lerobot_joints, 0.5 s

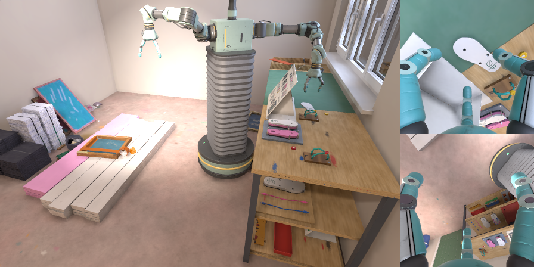R joints 111 21 72 112 32 111 -83, 164 -586 392, 0 0 -100, 0 100 0, 142, tips 0 -82 147, 71 41 147, -71 41 147. L joints 99 74 -124 101 -114 76 55, 404 478 124, 0 0 -100, 65 76 0, 91, tips 0 54 146, 47 -27 146, -47 -27 147. Torso joints 436. Base. Camera 1754 -608 709, -84 17 -52, 22 98 -3
{"right_j1.pos": 111.5, "right_j2.pos": 21.4, "right_j3.pos": 72.1, "right_j4.pos": 111.5, "right_j5.pos": 31.7, "right_j6.pos": 111.4, "right_j7.pos": -82.6, "right_grip.pos": 100, "right_thumb_x.pos": 0.0, "right_thumb_y.pos": -81.8, "right_thumb_z.pos": 146.7, "right_index_x.pos": 70.7, "right_index_y.pos": 40.8, "right_index_z.pos": 146.7, "right_middle_x.pos": -70.7, "right_middle_y.pos": 40.8, "right_middle_z.pos": 146.7, "left_j1.pos": 99.0, "left_j2.pos": 74.1, "left_j3.pos": -124.2, "left_j4.pos": 100.8, "left_j5.pos": -113.9, "left_j6.pos": 75.8, "left_j7.pos": 55.1, "left_grip.pos": 64, "left_thumb_x.pos": 0.0, "left_thumb_y.pos": 53.6, "left_thumb_z.pos": 146.1, "left_index_x.pos": 46.8, "left_index_y.pos": -26.9, "left_index_z.pos": 146.4, "left_middle_x.pos": -46.6, "left_middle_y.pos": -26.6, "left_middle_z.pos": 146.8, "t1.pos": 435.9, "forward.pos": 0.0, "left.pos": 0.0, "turn_left.pos": 0.0}

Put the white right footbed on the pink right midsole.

{"right_j1.pos": 111.7, "right_j2.pos": 21.5, "right_j3.pos": 71.9, "right_j4.pos": 111.8, "right_j5.pos": 31.6, "right_j6.pos": 111.3, "right_j7.pos": -82.9, "right_grip.pos": 100, "right_thumb_x.pos": 0.0, "right_thumb_y.pos": -81.8, "right_thumb_z.pos": 146.7, "right_index_x.pos": 70.7, "right_index_y.pos": 40.8, "right_index_z.pos": 146.8, "right_middle_x.pos": -70.7, "right_middle_y.pos": 40.8, "right_middle_z.pos": 146.8, "left_j1.pos": 94.4, "left_j2.pos": 72.5, "left_j3.pos": -124.0, "left_j4.pos": 99.1, "left_j5.pos": -113.4, "left_j6.pos": 70.7, "left_j7.pos": 57.5, "left_grip.pos": 65, "left_thumb_x.pos": 0.0, "left_thumb_y.pos": 53.8, "left_thumb_z.pos": 146.1, "left_index_x.pos": 47.1, "left_index_y.pos": -27.0, "left_index_z.pos": 146.4, "left_middle_x.pos": -47.4, "left_middle_y.pos": -27.2, "left_middle_z.pos": 147.0, "t1.pos": 435.9, "forward.pos": 0.0, "left.pos": 0.3, "turn_left.pos": 0.0}
